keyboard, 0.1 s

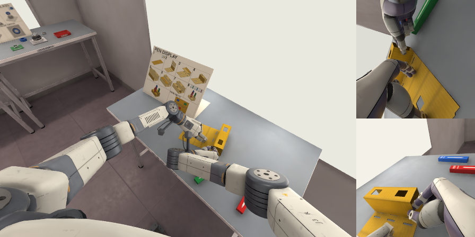R 169 669 400, 42 58 70, 88 -8 -46, 0, tips 17 37 124, 17 48 125, 6 45 63, -10 43 56, -22 42 51. L 93 694 495, 33 89 32, -76 5 65, 88, tips 9 5 124, 20 -98 125, 7 -98 126, -10 -41 65, -21 -40 58. Camera 1558, 0 75 66, 100 0 0

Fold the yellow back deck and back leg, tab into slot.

R> f1 L> x1
